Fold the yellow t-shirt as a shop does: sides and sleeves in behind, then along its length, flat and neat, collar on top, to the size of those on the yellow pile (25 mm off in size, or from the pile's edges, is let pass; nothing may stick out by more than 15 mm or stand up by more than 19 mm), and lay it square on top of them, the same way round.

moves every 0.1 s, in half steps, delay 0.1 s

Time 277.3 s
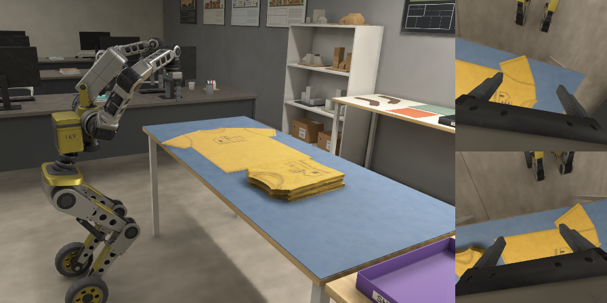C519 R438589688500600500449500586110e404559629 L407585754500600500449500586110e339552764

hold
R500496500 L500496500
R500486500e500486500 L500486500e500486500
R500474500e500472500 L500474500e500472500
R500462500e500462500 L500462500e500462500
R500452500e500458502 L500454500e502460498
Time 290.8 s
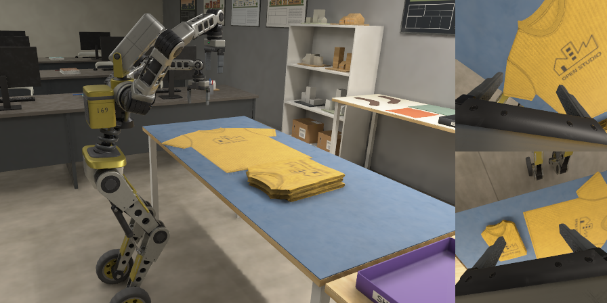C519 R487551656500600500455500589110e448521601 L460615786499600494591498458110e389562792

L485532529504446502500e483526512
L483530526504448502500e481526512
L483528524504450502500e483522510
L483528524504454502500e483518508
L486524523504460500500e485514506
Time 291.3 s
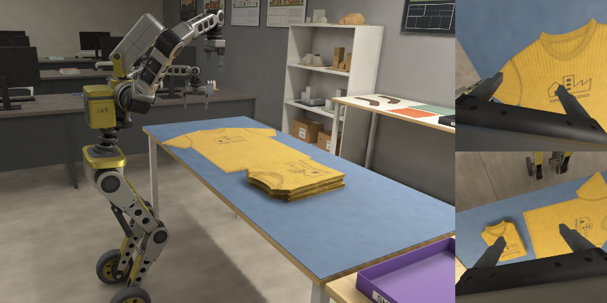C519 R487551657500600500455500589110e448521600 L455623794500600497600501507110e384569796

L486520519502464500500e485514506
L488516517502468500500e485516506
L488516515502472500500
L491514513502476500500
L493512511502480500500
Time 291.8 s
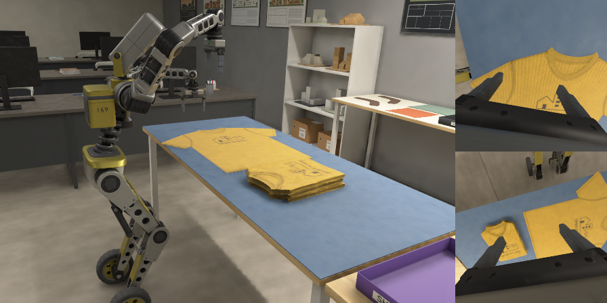C519 R487551656500600500455500589110e448521600 L452629799500600499593500538110e380573797

L495508508502486500500
L496504504502490500500
L498502502
hold
hold
hold
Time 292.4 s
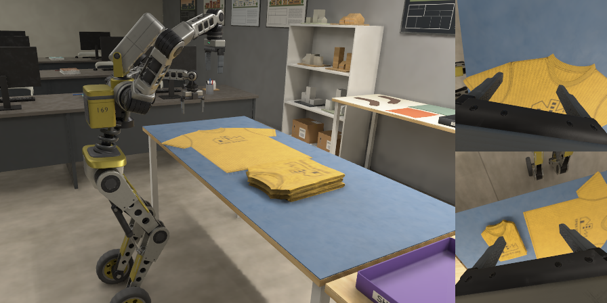C519 R487551656500600500455500589110e448521600 L451630800500600500588500547110e379573798

R500500498
R503498494500502500500
R505496487502506498500
R507494477504510496500
R510494467507514495500
R513494457509516495500
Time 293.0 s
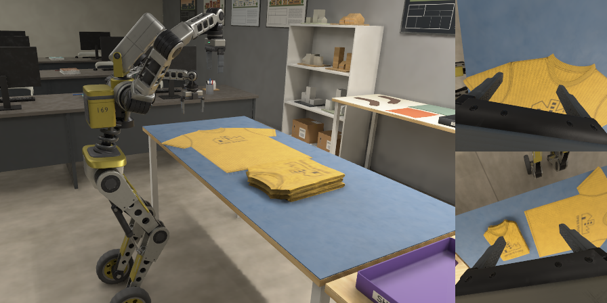C519 R488550653502600502460499592110e448521598 L451630800500600500588500547110e379573798

R513492449511520495500e480514462
R516494441511524495500e476516457
R515496435513526495500e477524449
R515502431515528496500e478530443
R516508427517528496500e478538441
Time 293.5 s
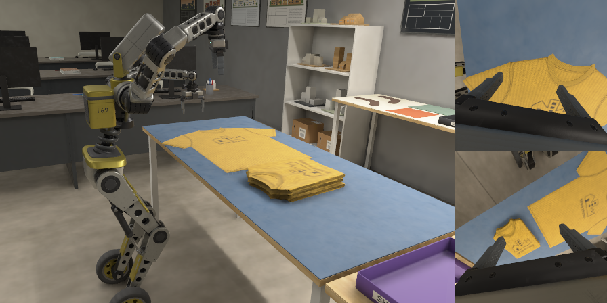C519 R492549637508599512480489597110e443526586 L451630800500600500588500547110e379574798

R514514427521528496500e478546439
R514520427522530498500e480554440
R515530433522530500500e486562442
R516538441524526503500e492570447
R517546454526524505500e497578453
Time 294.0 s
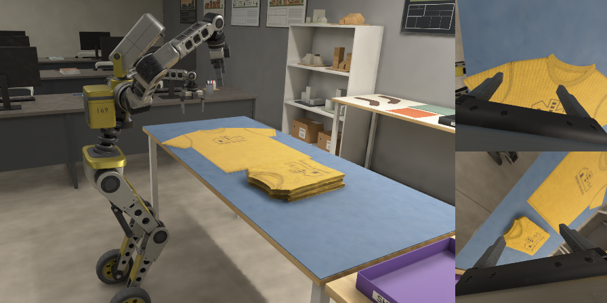C519 R496555618516594529507469595110e437540569 L451630800500600500588500547110e379573798

R518554466525522507500e504582462
R522560480525520509500e513586471
R529568495527522515500e522588480
R535578508524524521500e529584491
R538586518519524526500e536576502
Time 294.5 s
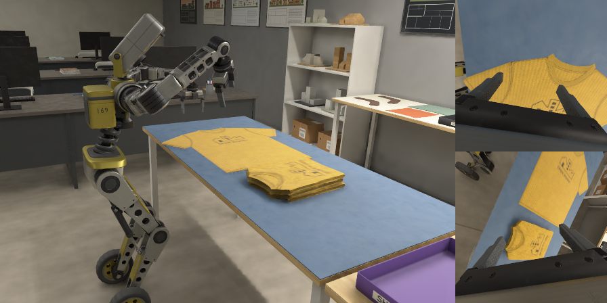C519 R502571612515586549530449580110e440563560 L451630800500600500588500547110e379574798

R539588526515522530500e539562510
R536588536509522531500e542554519
R533586546505520531500e544550525 Le500498498
R529584553501518530500e545542529 Le500500498
R526578559497516530500e547532533
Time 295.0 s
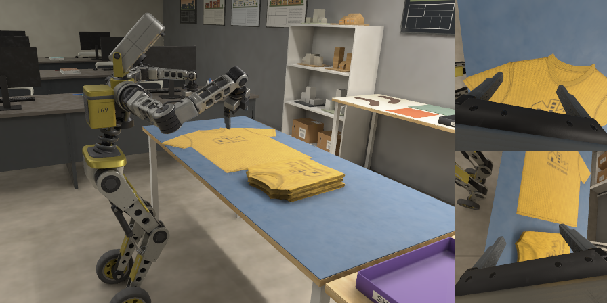C519 R512595622502583556560454566110e451581564 L451630800500600500588500547110e379573798

R521574565493514527500e546526537
R517570568490512523500e546522541
R511564570486512521500e544516543
R509558567484510516500e544504545
R507550565481508512500e541498547
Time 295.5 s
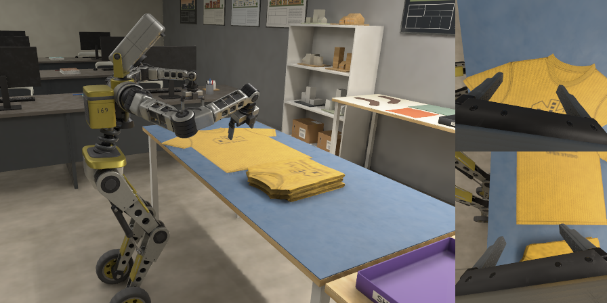C519 R517614640488587549576476561110e464588575 L451630800500600500588500547110e379574798

R506544559479508510500e537496546
R504540555477508506500e535488546
R507534547477508504500e531484546
R508528541478508500500e528482543
R506524535476508497500e524480541
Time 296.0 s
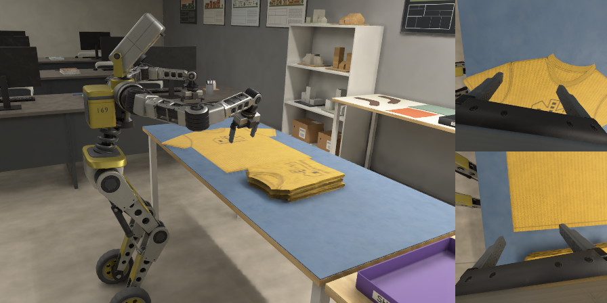C519 R519625655485594531582494558110e475585588 L451630800500600500588500547110e379573798

R509518527476508495500e520474536
R512514521479508494500e518476534
R510510517481508492500e513476530 Le500502500
R511508511483506490500e511476527
R511504507485506490500e509478525
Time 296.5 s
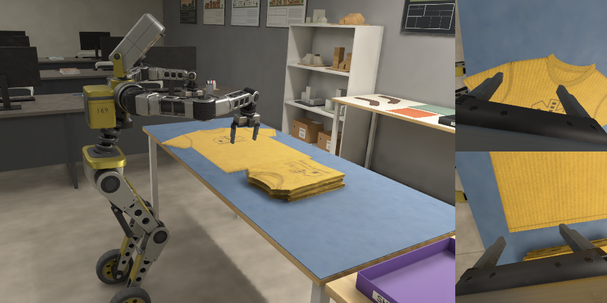C519 R521630661492599512586501552110e480579598 L451630800500600500588500547110e379574798

R511502507487506493500e506480521
R510500505489504493500e504484517
R508500503492504495500e504488515
R506500501494504495500e505492513
R504500500
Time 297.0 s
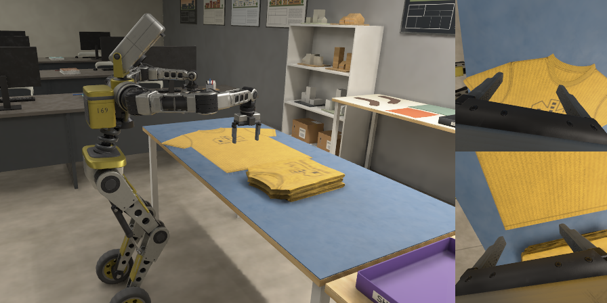C519 R524630663499600502588500547110e482574604 L451630800500600500588500547110e379574798

R502500500498500498500
hold
hold
R500512500500500500493 L500512500500500500493
R500526498500500500479 L500528500500500500479
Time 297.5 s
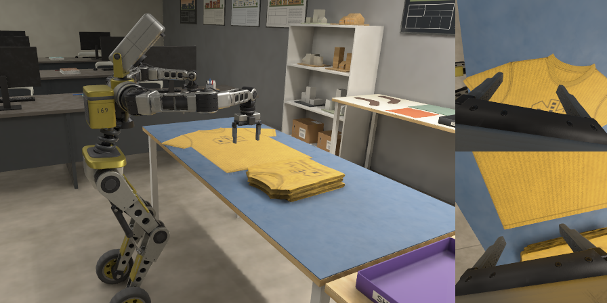C519 R525630663500600500588500547110e482574604 L451630800500600500588500547110e379574798

R500544498 L500544500
R500556498500500500485 L500554500500500500485
R500562498 L500560500
R502564498500500500486 L500564500500500500486
R502562498 L500564500
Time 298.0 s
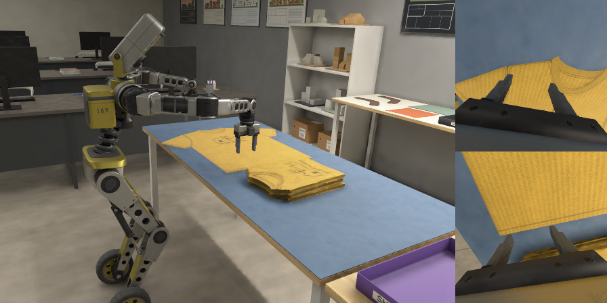C519 R525644662500600500588500547061e482579605 L451644800500600500588500547061e379578798

R502558498 L500560500
R500550498 L500550500
R500544498 L500542500
R500534498 L500534500
R500526500 L500526500
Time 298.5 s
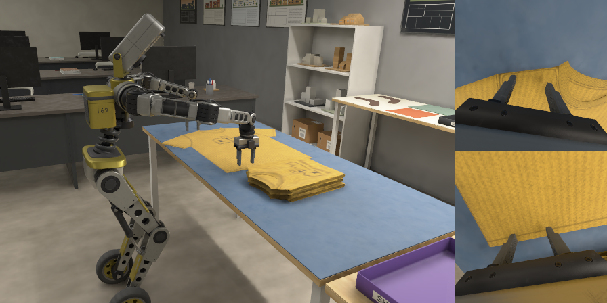C519 R525658662500600500588500547060e483585606 L451658800500600500588500547060e381584797

R500518500 L500518500
R500514500 L500512500
R500508500 L500508500
R500506500 L500506500
hold
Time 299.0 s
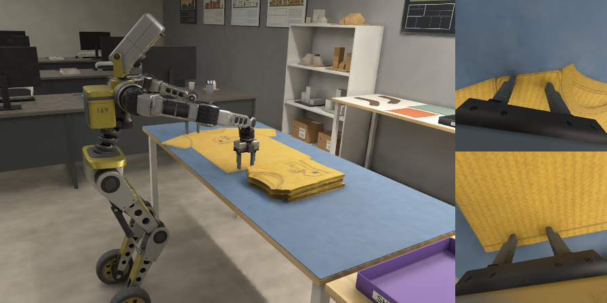C519 R525662662500600500588500547060e483587607 L451662800500600500588500547060e382586797

L500504500
hold
hold
R500506500500500500492 L500504500500500500492
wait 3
R500506498500500502494 L500504500500500500494
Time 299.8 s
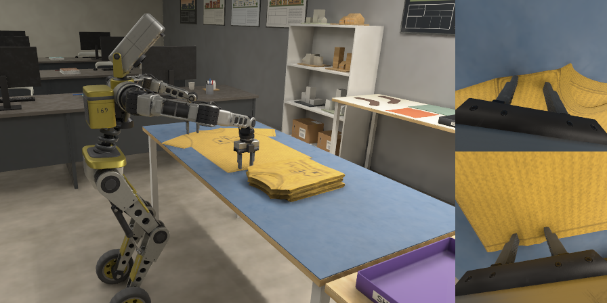C519 R525662662500600500588500547052e483587607 L451662800500600500588500547052e382587797

hold
R500506498500500500500
hold
R500506498500500500494 L500504500500500502494
hold
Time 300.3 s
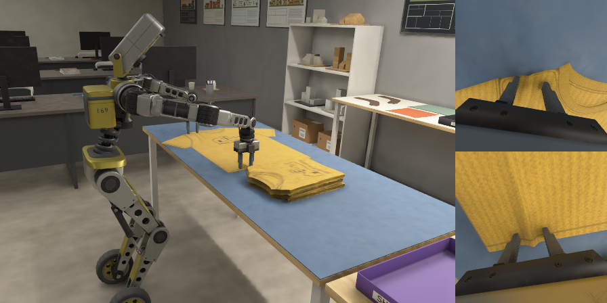C519 R525662662500600500588500547047e483587607 L451662800500600500588499547046e382587797

hold
hold
R500506498498500500493 L500504500500500500494
hold
hold
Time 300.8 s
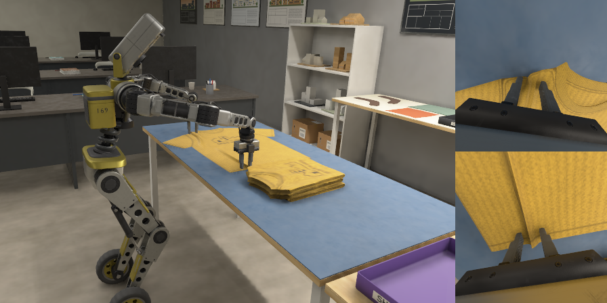C519 R525662662500600500588500548034e483587607 L451662800500600500588500547035e382587797

hold
R500506498500500502495 L498504500500500500493
hold
hold
hold
R498506498500500500493 L500504502500500502495
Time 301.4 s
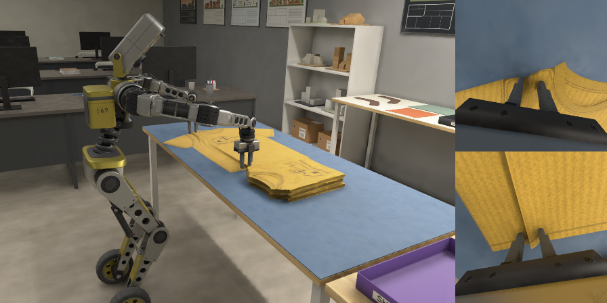C519 R525662662500600500588500548029e483587607 L451662800501600500588499547028e382587797

hold
hold
hold
R500506498498500500494 L498504500500498500493
hold
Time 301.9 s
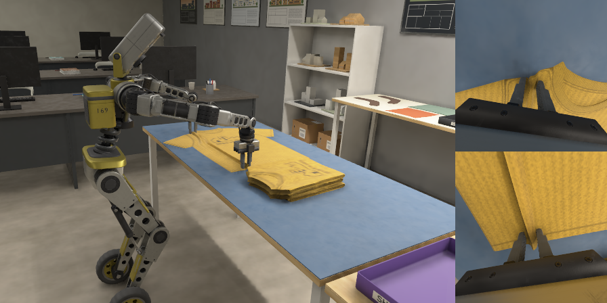C519 R525662662500600500588500548017e483587607 L451662800500600500588500547017e382587797

hold
hold
R500506500500502502493 L500504502500500502494
hold
R498506498500500500500
L498504500500500500500
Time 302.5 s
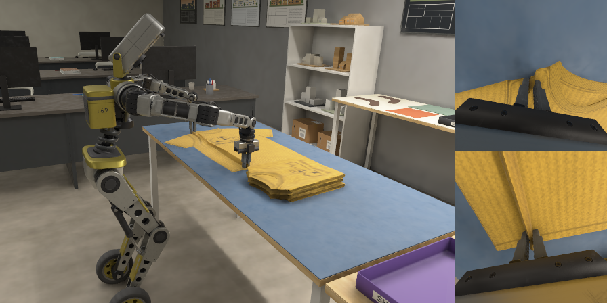C519 R525662662500600500588500547010e483587607 L451662800500600500588500548011e382587797

R498506498500500500495 L498504500500500500494
R498506498500500502495 L500504500500500500494
hold
hold
hold
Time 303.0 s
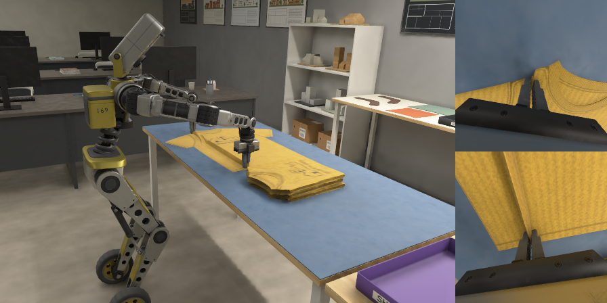C519 R525662662500600501588499548004e483587607 L451662800500600500588500547006e382587797

R500506498498500500490 L500504502500500502490
hold
L498504500500500500500
hold
hold
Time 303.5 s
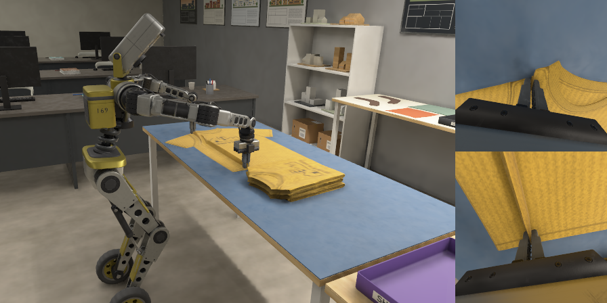C519 R525662662501600500588499548004e483587607 L451662800500600500588500547005e382587797

hold
R498494498 L500494502
R498482498e499484494 L500482502
R500470498 L500468500502500498500
R500462500502500498500 L498460500
R500454500 L498456502500500498500
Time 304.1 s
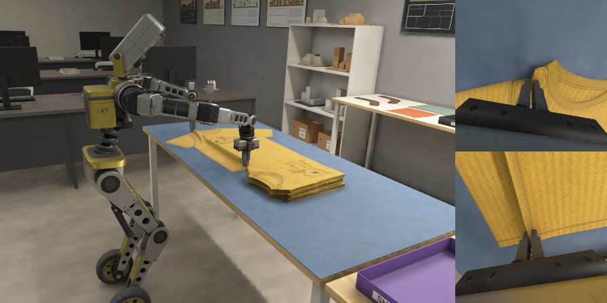C519 R525658662500600500588500548004e483585606 L451658800501600500588499547005e381585797

R502448500500500496500 L500450502500500498500
R502444500500500496500 L500444500502500496500e489472505
R500440498502500496500 L500440500502500496500
R500436498502500496500 L500436500502500496500
R500434500502500496500 L500434500502500496500
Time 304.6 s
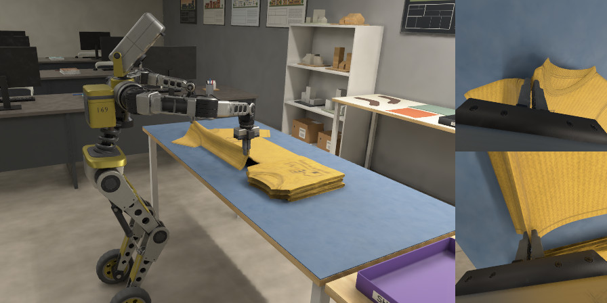C519 R525644662504600502588496548004e482579602 L451644800504600502588496547005e377579798

R500430500502500496500 L498430502502500496500
R498428500502500496500 L498428502503500494500
R500428498503502494500 L498428500503500494500
R500430498503502494500 L498430498503500494500
R498430498503500494500 L498430498503500494500
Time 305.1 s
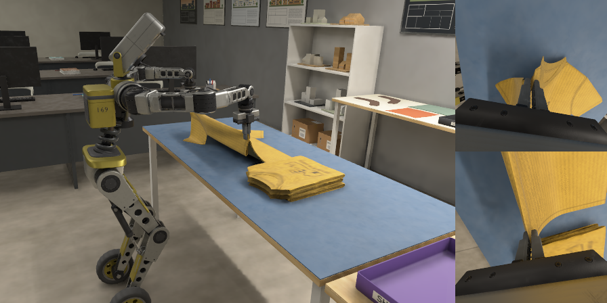C519 R525625661508600504588491547004e480572599 L450625800508600504588491547005e374573799

R496432498503500494500 L496432500505500494500
R496434498503500494500 L496434500505500494500
R496438498503500494500 L496438500503500494500
R496444498503500494500 L498444500503500494500e494476495
R496448498503500494500e492478497 L496448500502500496500
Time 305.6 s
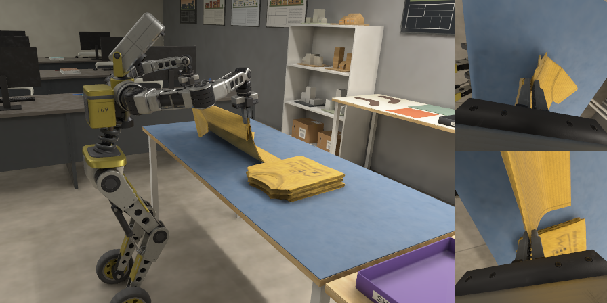C519 R524607661513599507587485547004e478566597 L450607800514599507587484547005e371568798

R498454498502500496500e492476497 L496452498502500496500
R498458500502500496500 L496460498502500496500
R498468500502500496500 L498468500502500496500
R498474498 L498474500502500496500
R498484498500500498500 L500484500
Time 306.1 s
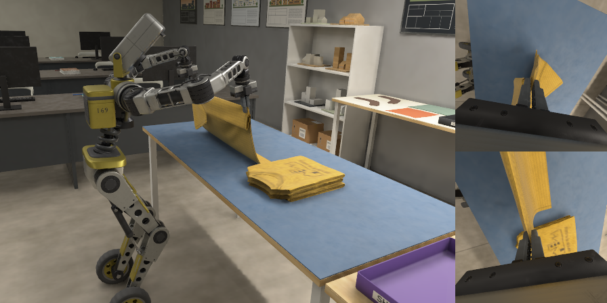C519 R523595661517598510586480546004e477562597 L449595800518598509586480546005e370563797

L500496500
hold
hold
hold
hold
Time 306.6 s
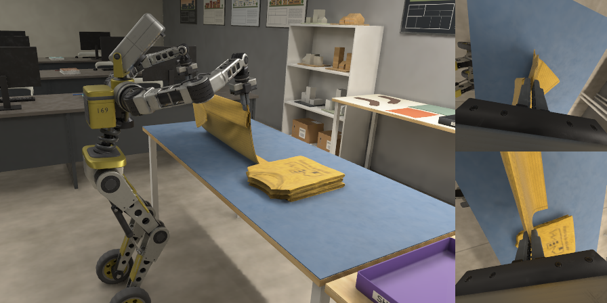C519 R523593660518598510586480546004e477561597 L449593799518598510586479546005e370562797

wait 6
R498492498500500498500 L496490500
R494482497502500496500 L494482497502500498500
R492474495502500496500 L492476495502500496500
R491472493502500496500 L490472495502500496500
R489468493502500496500 L488466495502500496500
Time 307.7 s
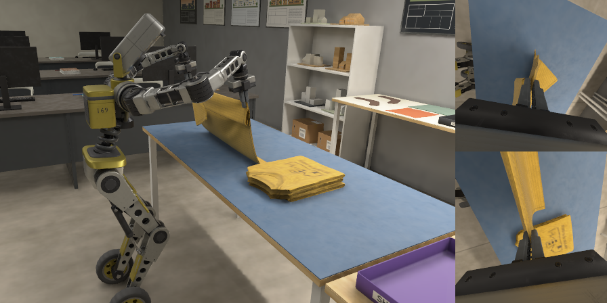C519 R522589660520597511586477546004e476560596 L447589799520597511586477546005e369562797

R487464493502500496500 L487462493503500494500
R485460492503500494500 L485460492503500494500
R485456492503500494500 L483458492503500494500
R483452490503500494500 L483452490505500494500
R483450490503500494500 L481450490505498494500
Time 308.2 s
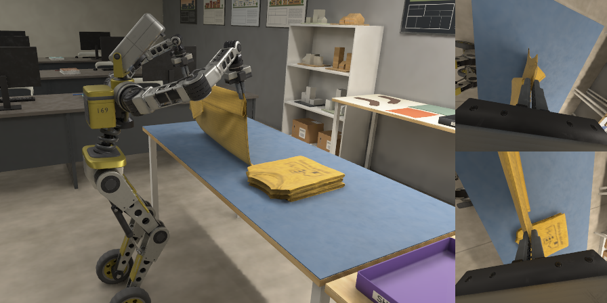C519 R518578658524596513585472546004e474558593 L443578797525596513585472545005e367559797

R481450488503500492500 L481448490503500494500
R479446490503500492500 L479448490503500494500
R479444490503500494500 L479446490505500492500
R479444490505500494500 L479444488505500492500e487478493
R477446488505500494500e483474492 L477444488503500494500e483468488
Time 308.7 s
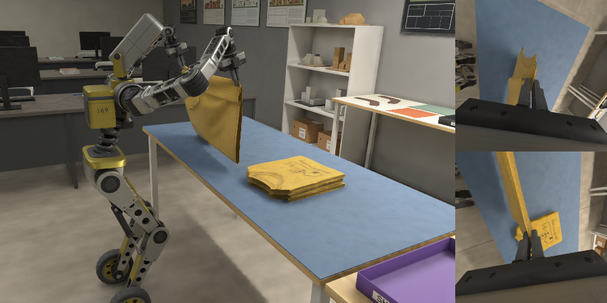C519 R513563655530594516583466545004e471553592 L438564794531594516583465544005e364555796

R477446486503502494500e477466490 L477444488503500494500e479464486
R477446488503500492500e477466491 L477446490505500494500e478464484
R479446488503500492500e475468491 L477448490505500494500e478464482
R479450488503500494500e473468493 L477450488503500494500e484472484
R479450490502500496500e474468495 L479450488503500494500e491478487
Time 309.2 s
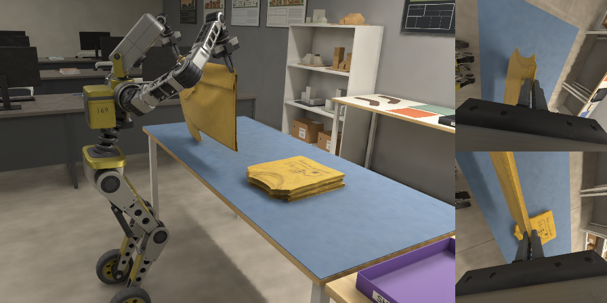C519 R506549651536591519581459543004e466545590 L432549790536591519581460543005e359546792

R479454490503500494500e480476498 L481454490503500494500
R481458490503500494500e486482499 L481456490502500496500
R483460488502500496500 L481460492502500496500
R483462490502500496500 L483464492502500496500
R485468492 L485468492502500496500
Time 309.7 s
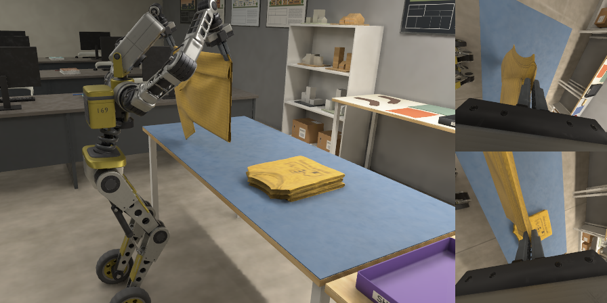C519 R501537648539589521579455542004e461539589 L426537787539590521579456542005e357541789

R487472495500500496500 L487472493502500496500e491482487
R490476495 L490476495e487482487
R493480493 L490480497502498498500e491486489
R496490498502500498500 L494490497e496494496
R498498500 Le498498498
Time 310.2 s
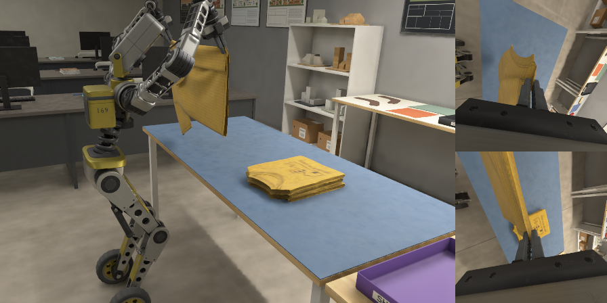C519 R498530647541589522578453542004e459536590 L423530786541588522578453542005e355537786

hold
hold
hold
hold
hold
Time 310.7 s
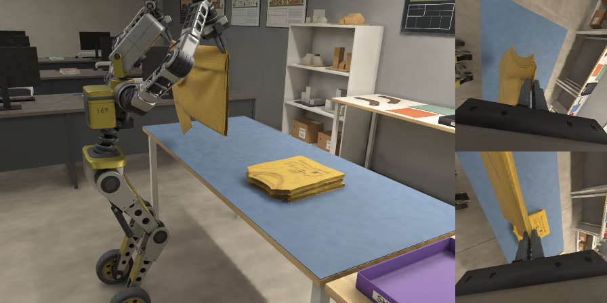C519 R498530647541588523578453542004e459536590 L423530786541588523578453542005e355536785

hold
hold
hold
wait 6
R506506503 L506506505
R513514505 L513514507
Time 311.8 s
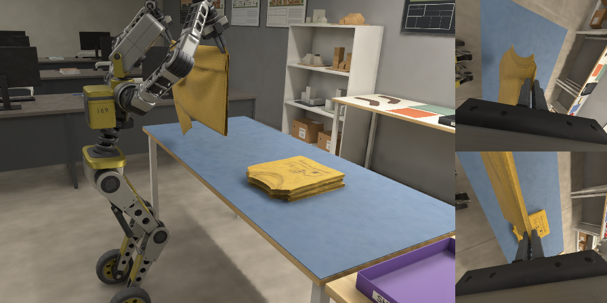C519 R498530647541588523578453542004e459536590 L423530786541588523578453542005e355536785

R521520510 L519520510
R523522512 L525522513
R529524515 L528524517
R535526516 L532526520
R540526520 L538526520500500498500
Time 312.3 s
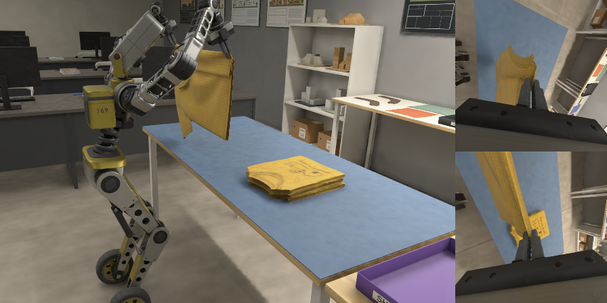C519 R504536650541588522578453542004e461538590 L430536789541588523578453542005e357538787

R542526523500500498500 L544526523
R544526525 L546526525502500496500
R546526525502500496500 L546526525
R544528523 L544526523
R542528521e511504511 L542528521502500498500
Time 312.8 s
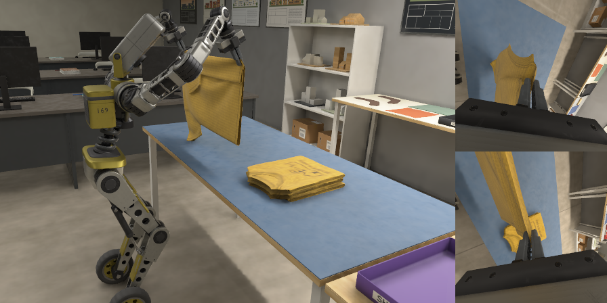C519 R516544657542588523577452542004e465541594 L442544796542588523577452542005e362541789

R538528518500502498500 L538530520
R534526518 L532528520500500496500
R530526517500500498500 L530524517
R527522515 L527522515
R521518510502500498500 L521518512
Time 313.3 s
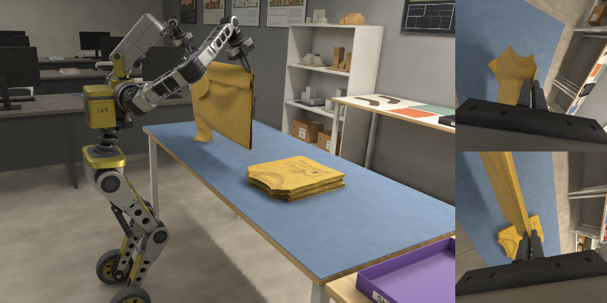C519 R526551662543587523577451541004e469542598 L451551801544587523576451542005e367543790

R515514508 L515514510
R510508503500500498500 L508506505
hold
hold
hold
